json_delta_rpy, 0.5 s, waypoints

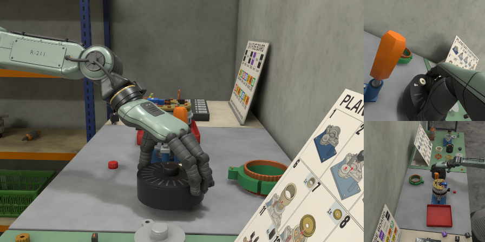R 513 -391 48, 8 -12 -99, 51 -85 14, 115, tips 19 -11 147, 28 132 146, 5 131 148, -16 128 145. Base. Camera 238 -950 323, 45 86 -25, 89 -46 2

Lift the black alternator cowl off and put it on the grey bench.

{"arm": {"position": {"x": 0.2, "y": -0.1, "z": -20.0}, "rotation": {"roll": -0.2, "pitch": -0.1, "yaw": 0.0}, "grip": 0.95, "thumb": {"thumb_x": -4.3, "thumb_y": 29.6, "thumb_z": 2.0}, "index": {"index_x": -4.0, "index_y": -35.0, "index_z": 7.0}, "middle": {"middle_x": 2.6, "middle_y": -18.0, "middle_z": 2.0}, "ring": {"ring_x": 2.5, "ring_y": -10.2, "ring_z": 2.1}}}
